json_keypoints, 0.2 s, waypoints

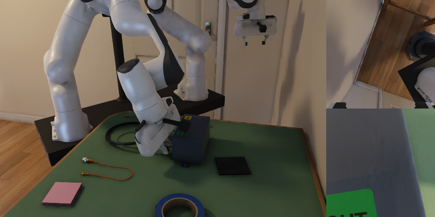R 598 -184 30, 25 27 -93, 49 -87 -12, 19. L 301 536 205, 14 -8 -99, -49 -87 0, 80. Camera 1194 -554 495, -77 47 -43, 53 84 -4
{"right": {"points": [567.9, -215.5, 142.1, 588.1, -166.6, 32.6, 607.1, -200.4, 28.0]}, "left": {"points": [284.6, 545.7, 323.9, 276.6, 492.7, 205.5, 325.6, 579.9, 205.3]}}

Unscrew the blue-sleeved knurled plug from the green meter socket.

{"right": {"points": [565.9, -213.0, 154.9, 595.7, -176.8, 44.0, 605.3, -194.3, 42.6]}, "left": {"points": [284.0, 545.9, 324.0, 276.0, 492.8, 205.6, 325.1, 580.0, 205.5]}}
